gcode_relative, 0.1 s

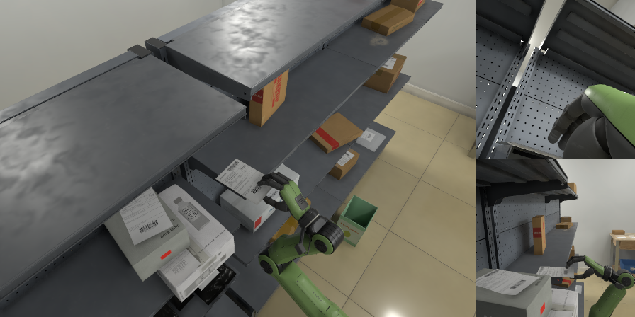R 325 -520 86, 70 -61 -38, 10 -44 89, 29, tips 15 25 124, 21 69 125, 4 69 125, -12 68 122. Camera 431 1 819, -4 -66 -75, -100 7 0

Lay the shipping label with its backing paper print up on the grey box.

G91 G1 X0.1 Y-0.5 Z-0.2 A0.0 B0.0 C0.0 S23.9
M100 (thumb) 0.7 1.7 -0.7
M100 (index) 0.0 -0.9 0.0
